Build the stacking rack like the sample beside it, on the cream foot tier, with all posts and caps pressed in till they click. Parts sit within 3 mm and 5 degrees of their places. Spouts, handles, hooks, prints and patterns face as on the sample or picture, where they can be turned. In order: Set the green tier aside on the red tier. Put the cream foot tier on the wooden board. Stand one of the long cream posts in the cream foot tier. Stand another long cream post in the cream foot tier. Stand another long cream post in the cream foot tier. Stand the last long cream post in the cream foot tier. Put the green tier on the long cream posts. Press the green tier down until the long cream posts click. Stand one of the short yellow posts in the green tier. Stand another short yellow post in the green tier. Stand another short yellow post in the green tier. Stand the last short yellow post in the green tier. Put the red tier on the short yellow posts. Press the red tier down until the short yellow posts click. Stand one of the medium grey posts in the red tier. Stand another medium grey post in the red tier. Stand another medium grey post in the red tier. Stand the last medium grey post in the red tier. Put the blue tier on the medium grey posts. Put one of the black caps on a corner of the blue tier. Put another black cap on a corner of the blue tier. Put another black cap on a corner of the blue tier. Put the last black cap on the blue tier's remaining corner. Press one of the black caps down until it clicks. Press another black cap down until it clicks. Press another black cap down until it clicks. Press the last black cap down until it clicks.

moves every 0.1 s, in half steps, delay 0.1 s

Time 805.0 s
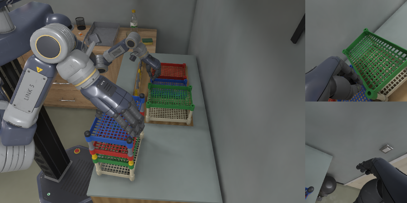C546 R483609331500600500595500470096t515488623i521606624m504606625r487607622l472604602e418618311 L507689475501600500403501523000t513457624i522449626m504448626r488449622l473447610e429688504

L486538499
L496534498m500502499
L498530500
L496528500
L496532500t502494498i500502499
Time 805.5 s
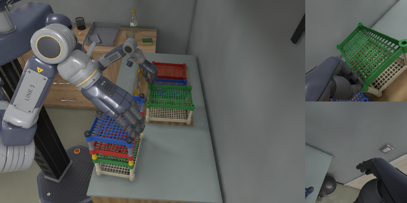C546 R483609331500600500595500470096t515488623i521606624m504606625r487607622l472604602e418618311 L504697475501600500403501523000t513457624i521449626m504449625r488449622l473447610e421694499

L498540500t503490497i499505498m501503499
L500542502t503486495i499507497m501504498
Lt504485495i499509497
L500530502t504487495i499508497
L498514502t503491498m500503499r500504500l500504500
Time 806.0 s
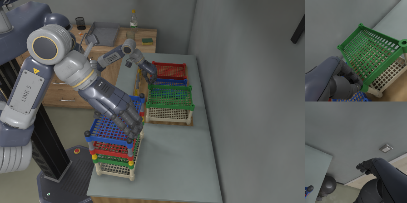C546 R482609330500600500595500470096t515488623i521606624m504606625r487607622l472604602e418618311 L504697475503600500403503523000t512455623i521451625m504448625r488449622l473447610e420695498

L498488502t503497499i499502499m500502500r499500500l500500499
L498460502r500499500
L496450502t503497499i500499500l500498500e529474525
L494460501t504494498i500501499
L494478499t504492498i500502499m500502499
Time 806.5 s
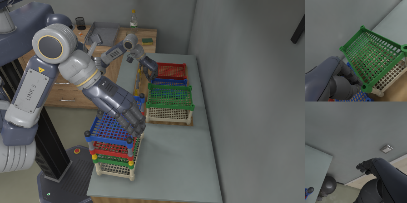C546 R484609331500600500595500470096t515488623i521606624m504606625r487607622l472604602e418618311 L504691476500600500403500523000t512457624i521452625m504448626r488449622l473447609e425691502

L498492498
Lt504493498i500501499
Lt503495499i499500500
Lt503498499i500499500m500501499
Li500498500
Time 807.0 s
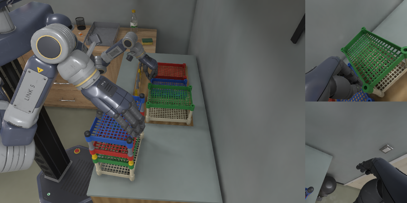C546 R484609331500600500595500470096t515488623i521606624m504606625r487607622l472604602e418618311 L504689475500600500403500523000t512457624i521451625m504448626r488449622l473447609e426690503

Li501499500
hold
Lt502497499
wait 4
Li501498500
hold
hold
hold
Li500497501
hold
hold
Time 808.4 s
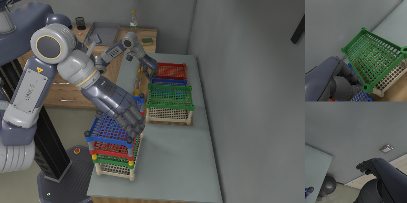C546 R483609331500600500595500470096t515488623i521606624m504606625r487607622l472604602e418618311 L504689475500600500403500523000t512458624i522451625m504448625r488449622l473447609e426690503

Lt501498499
hold
Lt501498499
Lt501497499i500499500m500502500
Lt501498499i501498500
Lt501507502i502490503m500495502r500502498
Lt499522504i505465504m499478504r502512486l504506495
Lt498543502i505451501m501458503r503517465l509517479
Lt502543499i502456497m502458500r502510456l508516461
Lt503534495i498475495m503473497r500497463l502505461
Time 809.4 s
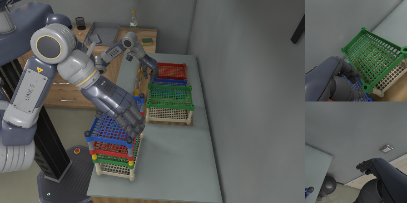C546 R483609331500600500595500470096t515488623i521606624m504606625r487607622l472604602e418618311 L504689475500600500403500523040t511479627i526422630m503427630r490463605l478456602e426690503

Li498487496m502486497r500493481l499497474
Lm501491497r499497493l499496489
Li500494498r500499497
Ll500500498
Lt501499500i499498499
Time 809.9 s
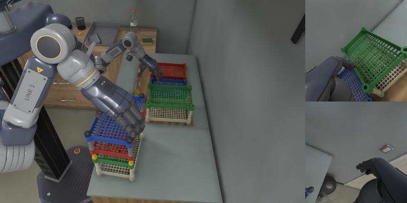C546 R483609331500600500595500470096t515488623i521606624m504606625r487607622l472604602e418618311 L504689475500600500403500523096t514513623i525397625m506395626r490460567l479461562e426690503

hold
Lt500490502i500505501m500504500
L492498503500504500500t500482502i500511500m500512500
L487498507500510500500t500483501m500512500
L479498514500518500500t500488500m500512500
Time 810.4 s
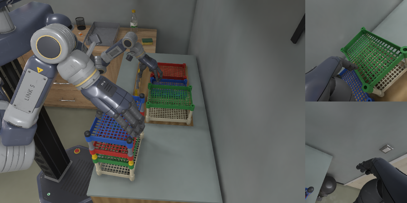C546 R483609331500600500595500470096t515488623i521606624m504606625r487607622l472604602e418618311 L504689476500600500403500524088t515504624i524403627m506399625r490460566l479461560e426690503

L470496517500526500500t500488500i500508499m500512500
L464494520500534498500t500484500i500512500m500512500
L462496524500536498500t500486500i500512500m500512500
L462496524500536500500i500512500m500512500
L462496522500536502500t500498500i500510500m500511500
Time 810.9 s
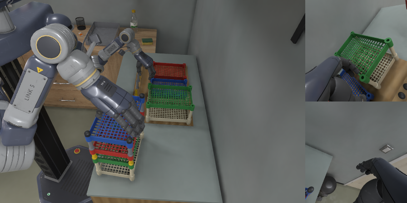C546 R483609331500600500595500470096t515488623i521606624m504606625r487607622l472604602e418618311 L497688480501600500411501546051t515483625i523417625m506417625r490460566l479461560e421691505

L462496522500536500500t500499500i500505500m500505500
L464496522500536500500t500501500i500501500m500501500e486490520
L470502519500532500500t500495499i500502499m500502499r500500499l500500499e485486528
L475508515500526502500t500499500i500502500m500502500r500500501e483486526
L481520510500516502500t500496500i500502500m500502500r499500500e481498508
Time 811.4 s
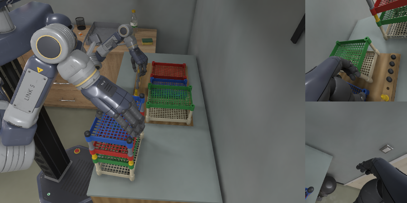C546 R483609331500600500595500470096t515488623i521606624m504606625r487607622l472604602e418618311 L487688486501600500434501575034t515477624i523428625m506428625r490460566l479461560e416689510

L487536507500506500500t500501500r500500501e477514488
L490562503500502500500
L496584500t500502500
L498592500
L498586500
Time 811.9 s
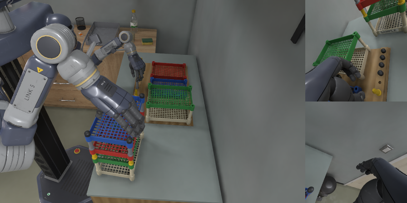C546 R483609331500600500595500470096t515488623i521606624m504606625r487607622l472604602e418618311 L484702488500600500440500580031t515476624i523430625m506430625r490460566l479461559e409694505

L498562500
L498538500
L498516498
hold
L498498500
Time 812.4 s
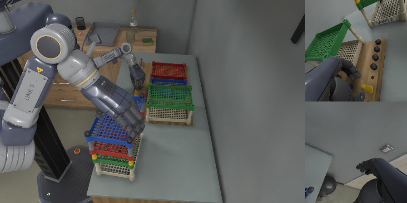C546 R483609331500600500595500470096t515488623i521606624m504606625r487607622l472604602e418618311 L484717488500600500440500580032t515476624i523430625m506430625r490460566l479461559e404699496

hold
L498500500t500496500i500504500m500504500
L496508500
L496520500t500496500i500504500m500505500
L496530500t500496500i500504500m500505500
L498534502t500496500i500504500m500505500
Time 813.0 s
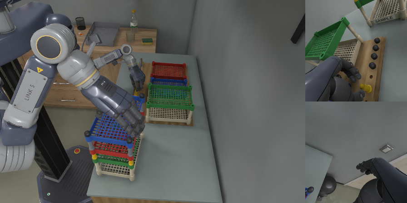C546 R483609331500600500595500470096t515488623i521606624m504606625r487607622l472604602e418618311 L484720488500600500440500580023t515472624i523434625m506435625r490460566l479461559e403699495

L498530500t500496500i500504500m500505500
L498522500t500496500i500505500m500505500e500506480
L498510500t500496500i500505500m500505500
L498502498t500496500i500505500m500505500
Lt500501500m500505500
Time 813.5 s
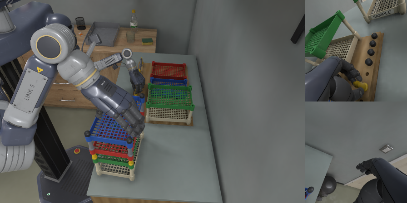C546 R483609331500600500595500470096t515488623i521606624m504606625r487607622l472604602e418618311 L484726488500600500440500580011t515467624i524441626m506442625r490460566l479461559e402701490

Lt500496499i500501499m500501499r500500499
Lt501491497i499502498m500502498r500500497l500500498
Lt501486496i499503499m500503498l501500497
L498498500t501489497i499505499m500504498r500500497
L498484500m500505498r500500497l501499497
